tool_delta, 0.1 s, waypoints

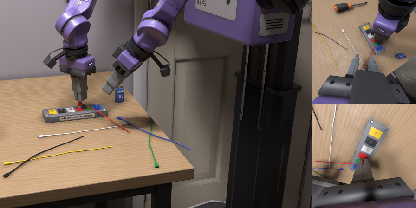R -201 541 1399, 7 99 9, -82 0 57, 4. L -107 477 1312, -54 82 19, 33 0 94, 30. Camera 1401, 1 37 93, 100 -3 0

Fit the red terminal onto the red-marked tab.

R501500503500501501496 L500500500501498500500
